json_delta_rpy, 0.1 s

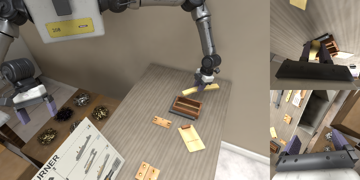R 471 -126 337, 48 12 -87, 3 -99 -12, 94. L 251 632 101, 2 -21 -98, 99 12 0, 28. Base. Camera 912 177 811, -71 8 -69, 18 98 -7

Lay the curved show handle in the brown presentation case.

{"left": {"position": {"x": 1.6, "y": -6.3, "z": 0.7}, "rotation": {"roll": 0.6, "pitch": -0.1, "yaw": 8.1}, "grip": 0.00}}
